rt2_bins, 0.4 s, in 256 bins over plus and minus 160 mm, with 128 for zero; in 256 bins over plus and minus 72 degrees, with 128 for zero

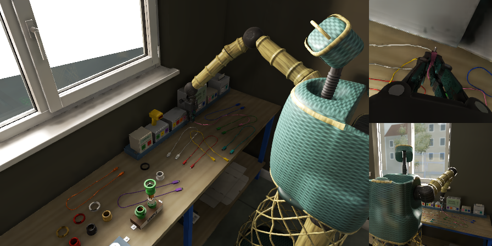R 826 -125 87, -1 -1 -100, 4 -100 0, 11. Camera -110 1063 1162, 52 -62 -59, -76 -64 1

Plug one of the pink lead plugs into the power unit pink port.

0 141 129 128 128 128 128 255
